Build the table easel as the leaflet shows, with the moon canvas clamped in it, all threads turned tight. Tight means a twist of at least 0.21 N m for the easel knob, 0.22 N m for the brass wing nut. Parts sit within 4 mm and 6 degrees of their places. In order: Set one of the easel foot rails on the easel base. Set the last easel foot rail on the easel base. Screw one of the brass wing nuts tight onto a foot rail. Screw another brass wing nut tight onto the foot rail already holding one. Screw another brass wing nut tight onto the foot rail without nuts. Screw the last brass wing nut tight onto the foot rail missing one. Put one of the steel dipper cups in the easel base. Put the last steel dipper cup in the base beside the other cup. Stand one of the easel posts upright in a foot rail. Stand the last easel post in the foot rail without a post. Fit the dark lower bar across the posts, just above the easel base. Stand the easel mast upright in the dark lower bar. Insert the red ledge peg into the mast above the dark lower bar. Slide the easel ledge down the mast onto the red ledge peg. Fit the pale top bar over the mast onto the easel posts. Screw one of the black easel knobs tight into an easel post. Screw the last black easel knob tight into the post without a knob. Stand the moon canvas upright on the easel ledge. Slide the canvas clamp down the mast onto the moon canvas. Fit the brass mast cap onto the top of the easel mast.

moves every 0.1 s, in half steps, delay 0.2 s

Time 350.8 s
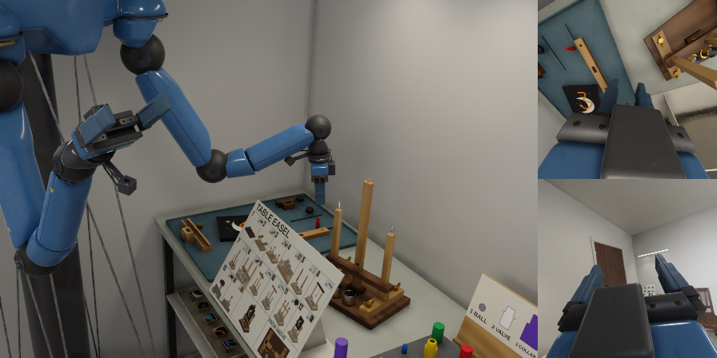C522 R457548452562441449436500423094e386650511 L548670633510599505494505400032e468641622

R500538500e503540499 L500538500e502540501
R500540500e500540500 L500540500e502540501
R500542500e499540502 L500540500e500540500
R500540500e500540500 L500540500e500540500
R500540500e500540500 L500540500e500540500
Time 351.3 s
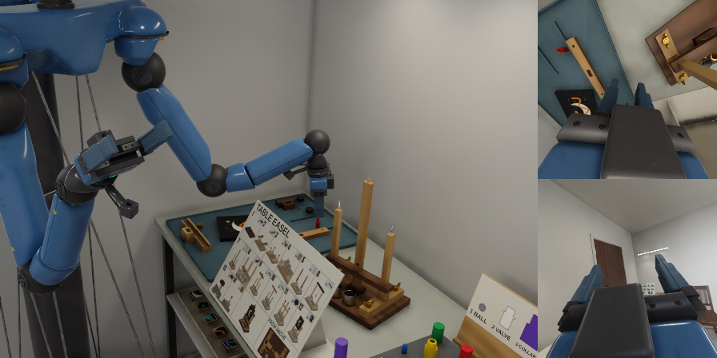C522 R457560452562441449436500423094e386661510 L548682633510599505494505400032e468652622

R500538500e501540498 L500538500e502540501
R498538499e501540498 L498538499e502540501
R498538499e500540500 L499538502e500540500
R500540500e500540500 L499540502e500540500
R499538502e503540499 L500538500e502540501
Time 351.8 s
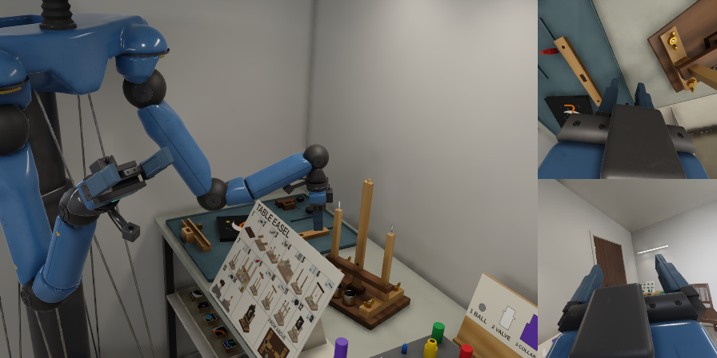C522 R457571452562441449437500423094e386672510 L548693633510599505494505400032e468663622

R499540502e500542500 L500540500e500540500
R500540500e500540500 L500540500e500540500
R500538500e501540498 L498538499e500540500
R500538500e501540498 L498538499e502540501
R498536499e503540497 L500536500e503538499
